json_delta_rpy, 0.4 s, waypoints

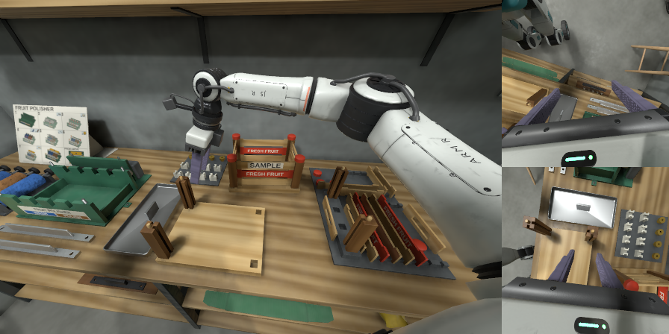R 581 -15 205, 14 26 -95, 90 -44 1, 54. L 381 381 297, 0 0 -100, 0 100 0, 128. Base. Camera 152 -30 526, 75 -27 -60, -34 -94 0

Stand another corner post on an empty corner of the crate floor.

{"right": {"position": {"x": -87.4, "y": -117.2, "z": -1.6}, "rotation": {"roll": -4.7, "pitch": 2.9, "yaw": -0.4}}, "left": {"position": {"x": -0.1, "y": 0.2, "z": 0.4}, "rotation": {"roll": 0.1, "pitch": 0.0, "yaw": 0.0}}}
